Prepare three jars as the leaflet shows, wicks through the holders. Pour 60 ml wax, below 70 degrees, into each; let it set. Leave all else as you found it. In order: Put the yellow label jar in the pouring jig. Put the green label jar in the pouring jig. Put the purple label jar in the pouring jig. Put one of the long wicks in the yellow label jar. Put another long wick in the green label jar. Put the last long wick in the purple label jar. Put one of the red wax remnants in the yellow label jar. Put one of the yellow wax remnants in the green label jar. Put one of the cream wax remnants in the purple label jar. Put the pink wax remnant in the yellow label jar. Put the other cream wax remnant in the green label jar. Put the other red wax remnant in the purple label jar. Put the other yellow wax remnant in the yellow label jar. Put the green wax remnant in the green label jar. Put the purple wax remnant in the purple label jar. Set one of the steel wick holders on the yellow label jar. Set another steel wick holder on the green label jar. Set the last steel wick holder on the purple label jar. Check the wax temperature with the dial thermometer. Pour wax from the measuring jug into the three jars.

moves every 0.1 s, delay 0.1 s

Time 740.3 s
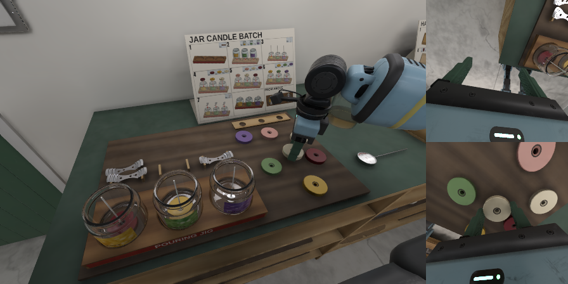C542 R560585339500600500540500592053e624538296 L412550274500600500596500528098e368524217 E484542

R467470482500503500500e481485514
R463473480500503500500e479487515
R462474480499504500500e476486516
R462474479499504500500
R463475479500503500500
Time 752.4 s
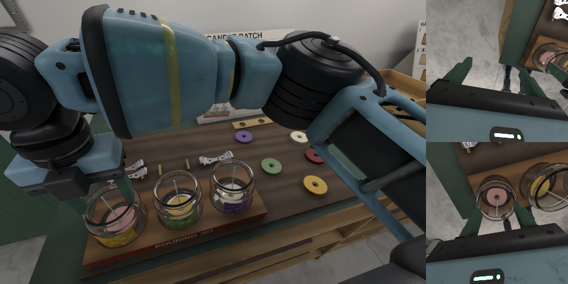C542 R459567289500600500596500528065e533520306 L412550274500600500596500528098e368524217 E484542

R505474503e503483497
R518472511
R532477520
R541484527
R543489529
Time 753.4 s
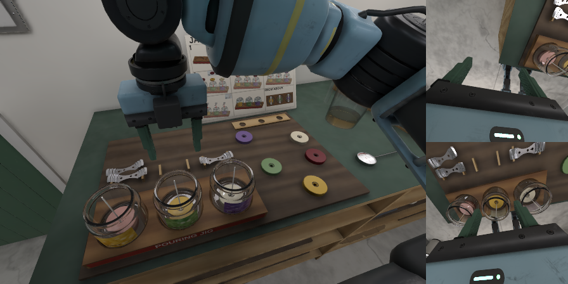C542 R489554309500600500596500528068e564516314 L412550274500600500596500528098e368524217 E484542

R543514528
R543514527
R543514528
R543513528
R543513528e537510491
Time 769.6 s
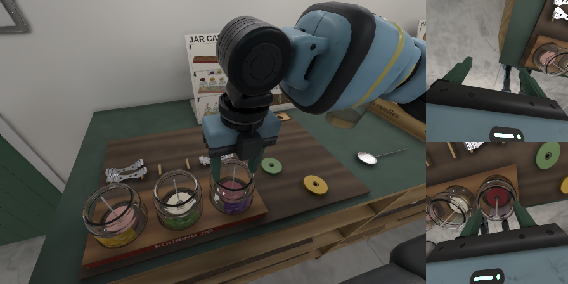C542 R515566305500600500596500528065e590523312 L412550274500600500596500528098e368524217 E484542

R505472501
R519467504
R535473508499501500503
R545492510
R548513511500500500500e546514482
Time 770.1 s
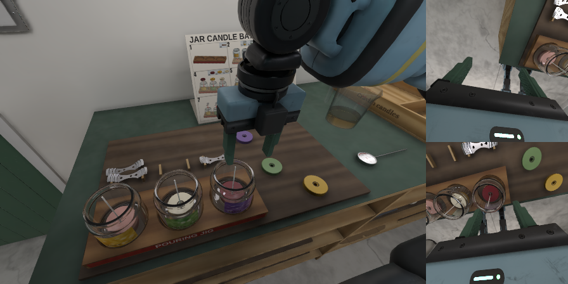C542 R523554306500600500596500528068e597519310 L412550274500600500596500528098e368524217 E484542

R547526511e546518479
R545530510
R544531510
R544531510500500499504
R545530510
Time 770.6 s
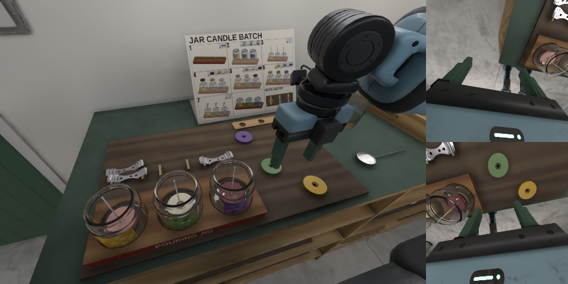C543 R545571313500600500596501527068e618534298 L409555276500600500596500527098e365528219 E484542

R542529509
R532527507
R521523505
R510513502
R502504501
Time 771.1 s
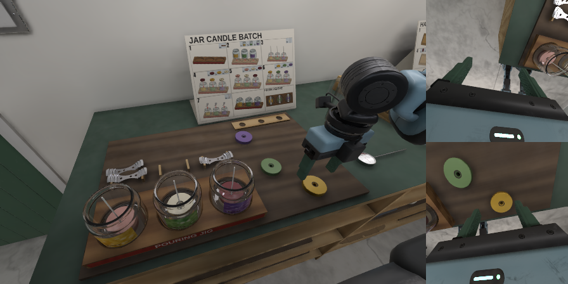C543 R563586317500600499596500527072e632542284 L409555276500600500596500527098e365528219 E484542

hold
hold
R504509497
R507519494
R506523494
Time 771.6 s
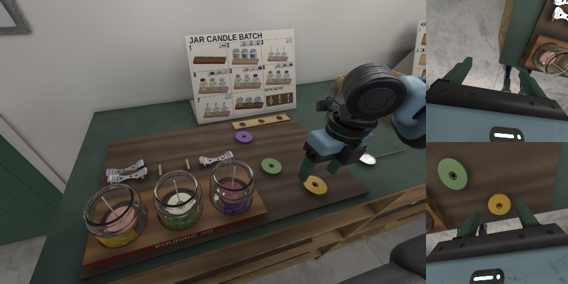C543 R565589316500600500596500527072e633542283 L409555276500600500596500527098e365528219 E484542

R502520497
R500512500
hold
hold
R500499500501500500470
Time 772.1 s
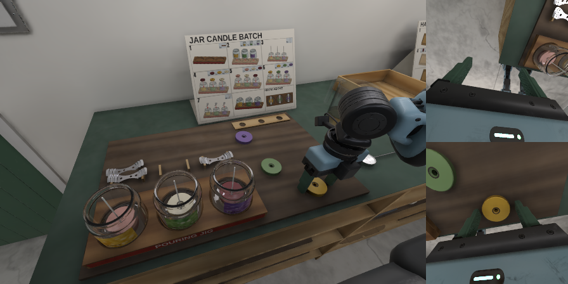C543 R566597315500600499596500527072e634544281 L409555276500600500596500527098e365528219 E484542

hold
hold
hold
hold
hold
R499487500
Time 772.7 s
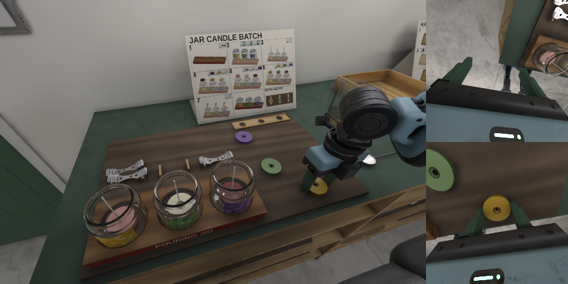C543 R566596315500600500596500527055e634544281 L409555276500600500596500527098e365528219 E484542

R495473499
R481467497e488487517
R467467495499500500500
R458469494
R454472494
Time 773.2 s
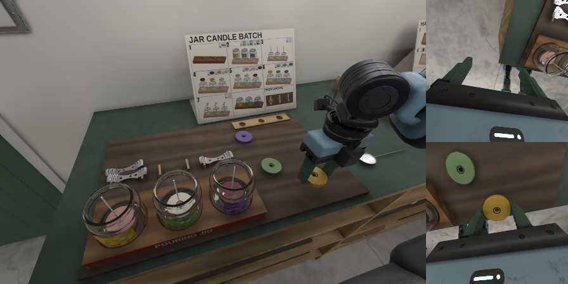C542 R561579313500600500596500528055e632535288 L412550274500600500596500528098e368524217 E484542

R453474493
R454474493
R454473493e458481526
R454474493e457479522
R454475493e456478518
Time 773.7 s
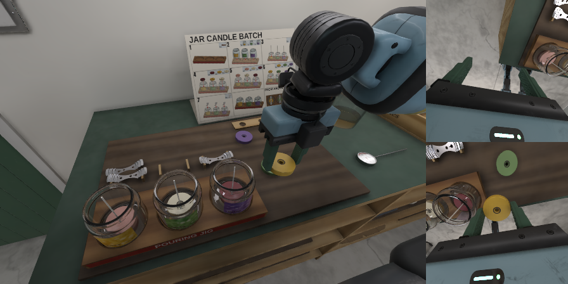C542 R536564310501600500596500528055e610527304 L412550274500600500596500528098e368524217 E484542

R453476493
R451480493
R449486492
R448492492
R448498492e450489503
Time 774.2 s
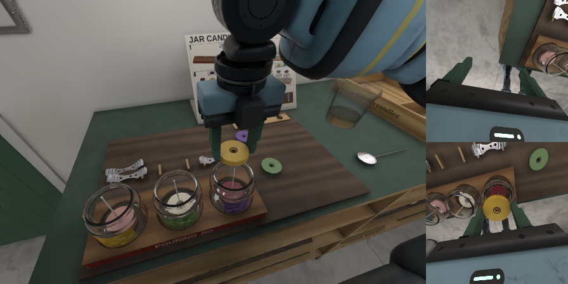C542 R511553306501600500596499528055e584517312 L412550274500600500596500528098e368524217 E484542

R447502492
R447504492
R448505492
R448505493
R448505493
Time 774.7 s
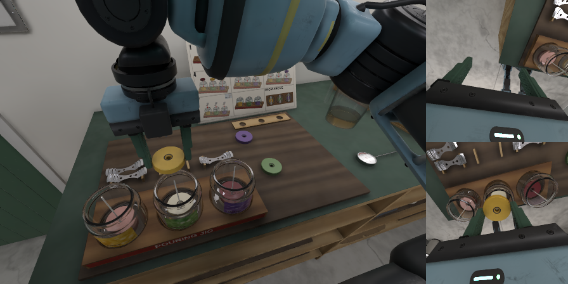C542 R482553301501600500596499528055e556513312 L412550274500600500596500528098e368524217 E484542

R449505493e453498485
R458505494
R469503496
R484502498
hold
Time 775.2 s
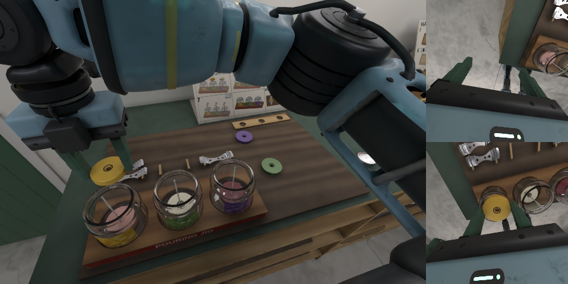C542 R459556298501600500596499528055e534514305 L412550274500600500596500528098e368524217 E484542

hold
hold
R501500491
R503501482
R503502478
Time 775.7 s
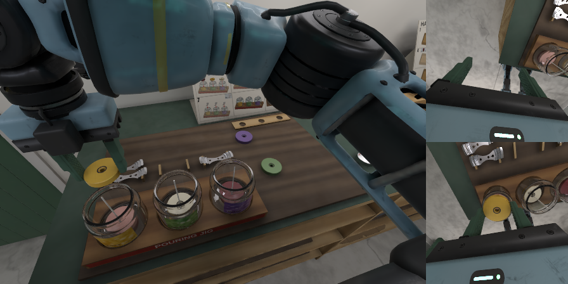C542 R458556296500600500596500528055e533514304 L412550274500600500596500528098e368524217 E484542

R503503481
R502506489
R501509496
R500511500
R500512501
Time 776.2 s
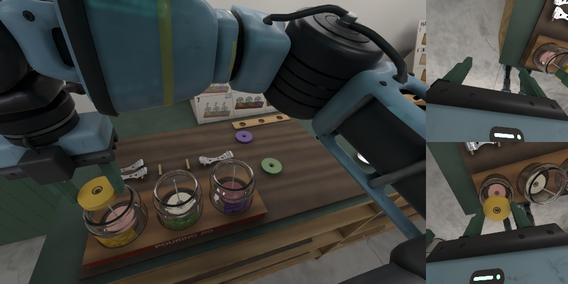C542 R459558289500600500596500528055e533515305 L412550274500600500596500528098e368524217 E484542

R500515500
R500517500
R500512500
R500505500
hold
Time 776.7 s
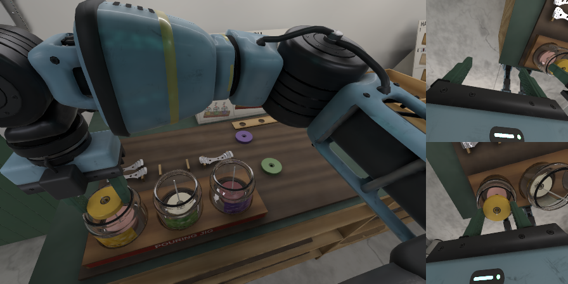C542 R459566289500600500596500528055e533519306 L412550274500600500596500528098e368524217 E484542

hold
R500500500500500500510
hold
hold
hold
hold
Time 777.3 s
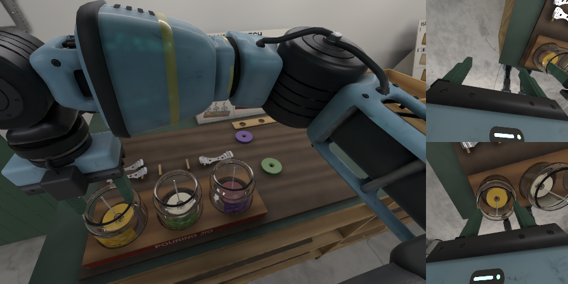C542 R459566289500600500596500528065e533519306 L412550274500600500596500528098e368524217 E484542

hold
R501487501e502490498
R505474503
R518470509
R532476516
R542483522
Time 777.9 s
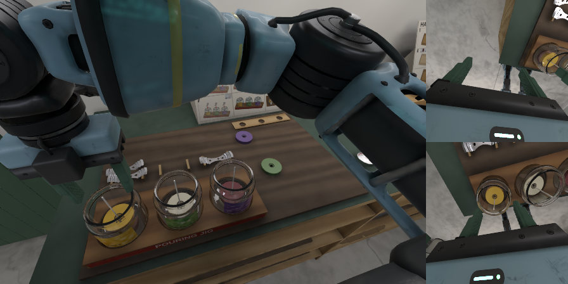C543 R459562292500600500596500527065e534519307 L409555276500600500596500527098e365528219 E484542

R545490523500500500503e545497512
R546495524e546499510
R547498524
R547500524
R547500524
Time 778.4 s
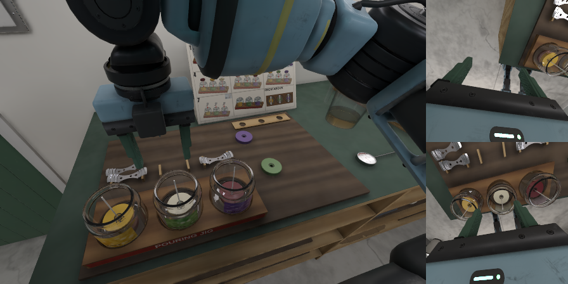C542 R486552303500600500596500528068e560513312 L412550274500600500596500528098e368524217 E484542

R547500524
R547502524500500500503e546506497
R546506524
R545511523
R543520522
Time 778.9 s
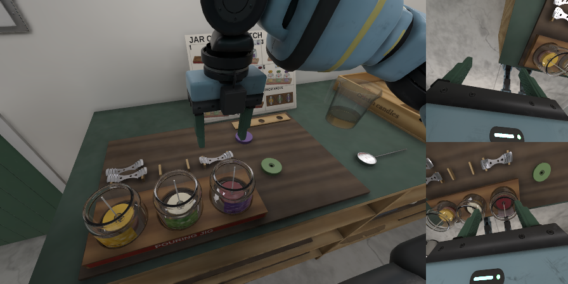C542 R511553316499600500596501528071e585518312 L412550274500600500596500528098e368524217 E484542

R540527520
R536532519
R534535518
R534536517e528516488
R532535516
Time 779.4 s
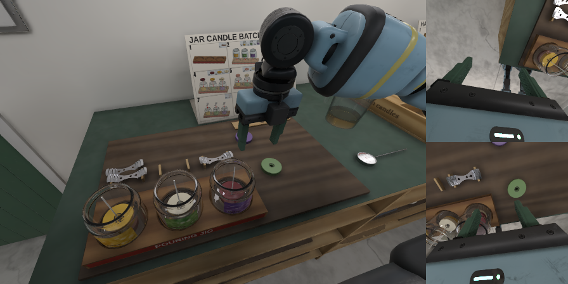C542 R532568326499600500596501528071e604529308 L412550274500600500596500528098e368524217 E484542

R524530512
R514524507
R506513503
R502505501
hold
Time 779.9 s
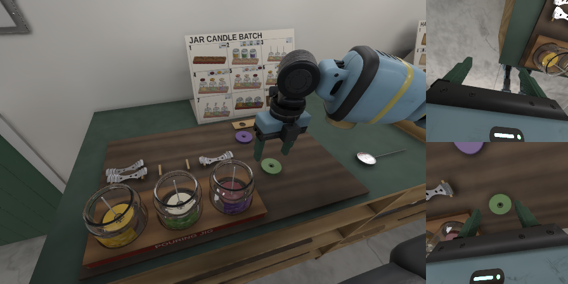C543 R540587332500600500596501527071e611540304 L409555276500600500596500527098e365528219 E484542

hold
R504510497
R507520495
R506524496500500499500
R503521499
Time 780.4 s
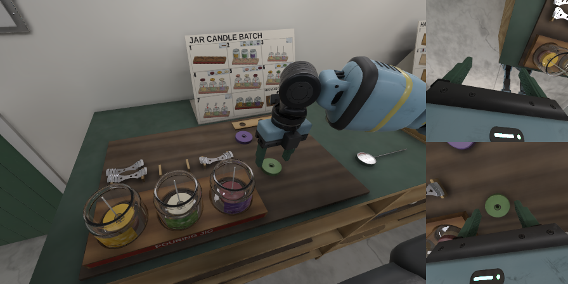C543 R542593331500600500596500527071e613542303 L410555276500600500596500527098e365528219 E484542

R501513499
hold
hold
R500500500500500500471
hold
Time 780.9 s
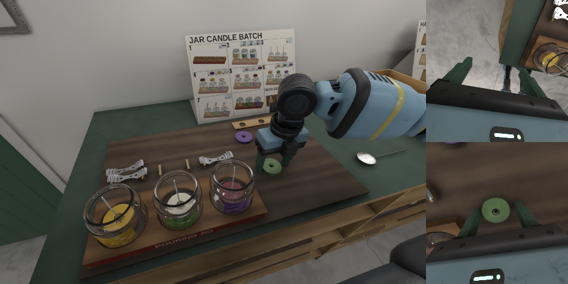C543 R543597331500600500596500527071e613544302 L410555276500600500596500527098e365528219 E484542

hold
hold
hold
hold
R498486500
R495470499e498487502
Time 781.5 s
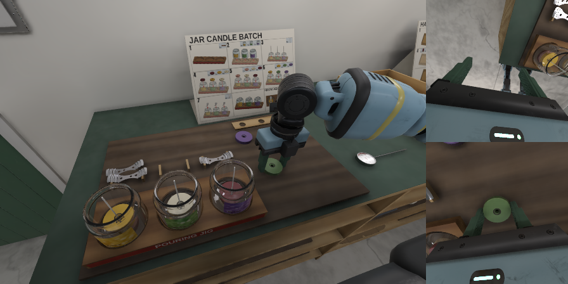C543 R543597331501600500596500527055e613544302 L410555276500600500596500527098e365528219 E484542

R485460494e489481507
R474458489e479479512
R467459487
R464460486
R463461485
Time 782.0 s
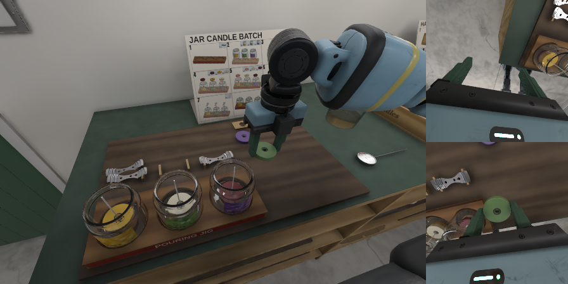C542 R533571326501600500596499528054e608530307 L412550274500600500596500528098e368524217 E484542

R462462485
R459467484
R456474482e460471505
R452484481500499501500e459471502
R450494480e456480502
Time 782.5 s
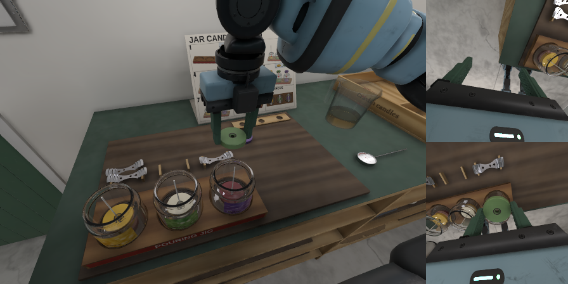C542 R511553317501600500596499528054e587518312 L412550274500600500596500528098e368524217 E484542

R449503479e453492503
R451506480e453496501
R459507484
R470505488
R484503494
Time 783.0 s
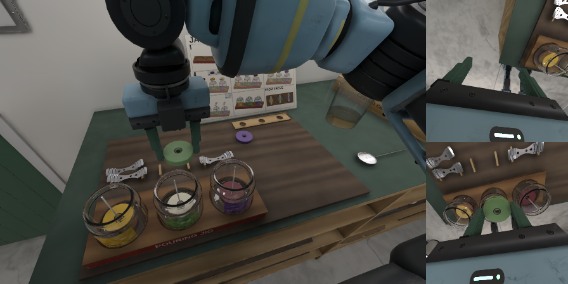C542 R487555307500600500596499529054e564512312 L412550274500600500596500528098e368524217 E484542

R495501498
hold
hold
R503502491
R506503481
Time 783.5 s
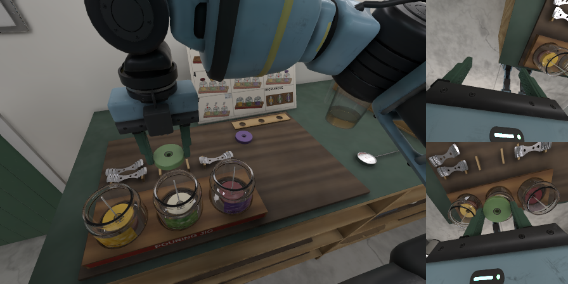C542 R484555306500600500596500529054e559513312 L412550274500600500596500528098e368524217 E484542

R507503478
R507503481
R504506489
R501509496
R500511500
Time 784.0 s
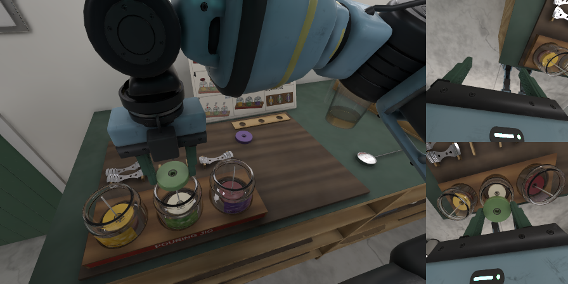C542 R487558297500600501596500529054e561513312 L412550274500600500596500528098e368524217 E484542

R500512500e500503501
R500515500e499504501
R500517500
R500513500
hold
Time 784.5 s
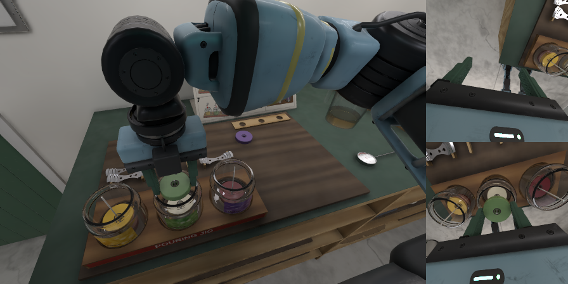C542 R487566297500600500596500529054e562516313 L412550274500600500596500528098e368524217 E484542

hold
hold
R500500500500500500511
hold
hold
hold
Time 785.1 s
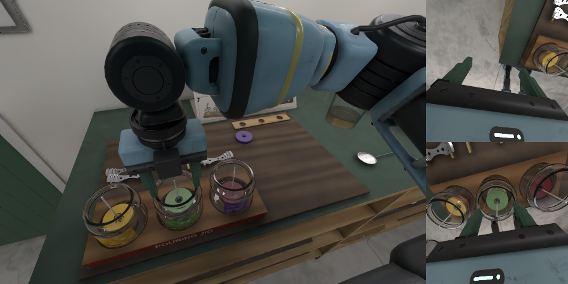C542 R487566297500600500596500529065e562517314 L412550274500600500596500528098e368524217 E484542

hold
hold
R501486501
R503473505
R511469518
R519474531499500500503
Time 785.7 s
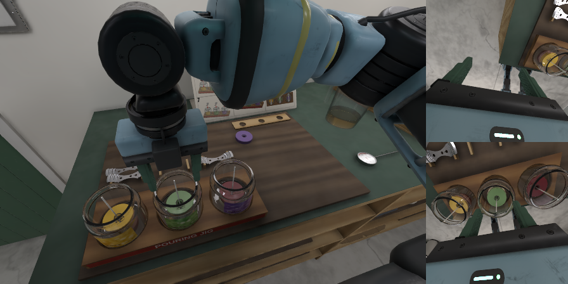C542 R488561298500600500596500529065e562514313 L412550274500600500596500528098e368524217 E484542

R525485540
R527498544e526505501
R527511544e525508501
R526518543
R526522542
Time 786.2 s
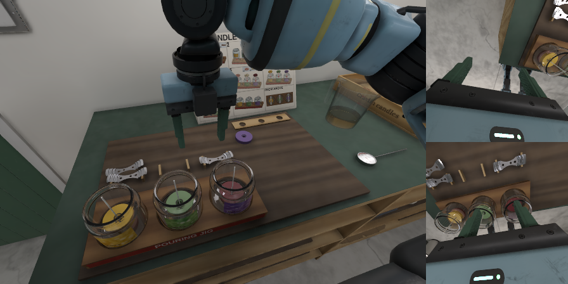C542 R500555318500600499596501529068e575515313 L412550274500600500596500528098e368524217 E484542

R526523542501501499500
R526523541
R526523541501500500503
R525523541
R525523541
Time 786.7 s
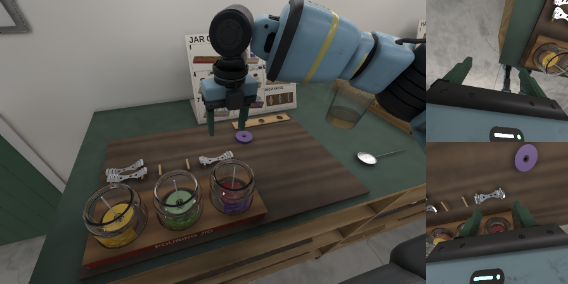C542 R514567340500600500596500528069e584524314 L412550274500600500596500528098e368524217 E484542

R526523541e506509500
R525522539
R518520530
R511519518
R504511508
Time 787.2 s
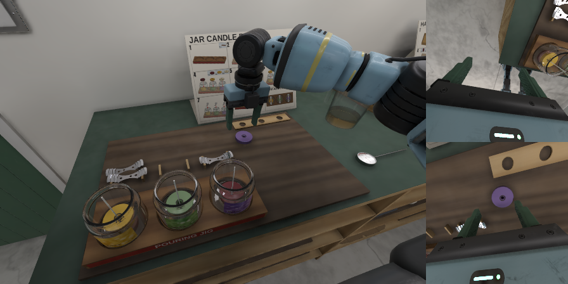C542 R526580361500600499596500528071e587530314 L412550274500600500596500528098e368524217 E484542

hold
R499500500
hold
hold
hold
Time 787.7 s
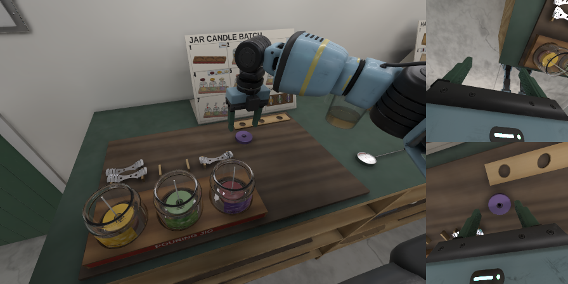C542 R527582363500600500596500528071e587532315 L412550274500600500596500528098e368524217 E484542

R504510497
R507519494
R507523495
R503519498
R500512500
